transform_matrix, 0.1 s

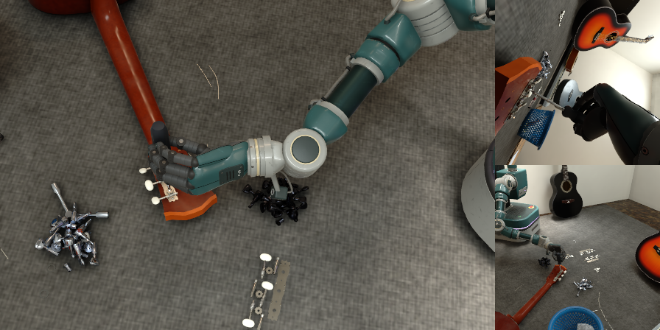R 600 -493 156, 36 -92 -17, 93 34 13, 18, tips 3 28 123, 20 60 125, 3 63 126, -13 64 123, -27 63 109. Camera 823 -87 1004, -34 -33 -88, -80 60 8
matrix: 0.059 0.930 0.363 0.600 0.205 0.345 -0.916 -0.493 -0.977 0.129 -0.170 0.156; gripper: 0.018; thumb: 0.003 0.028 0.123; index: 0.020 0.060 0.125; middle: 0.003 0.063 0.126; ring: -0.013 0.064 0.123; little: -0.027 0.063 0.109

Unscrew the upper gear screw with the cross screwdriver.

matrix: 0.051 0.798 0.601 0.598 0.210 0.580 -0.787 -0.492 -0.976 0.167 -0.138 0.154; gripper: 0.003; thumb: 0.010 0.051 0.117; index: 0.020 0.050 0.121; middle: 0.004 0.056 0.123; ring: -0.012 0.059 0.122
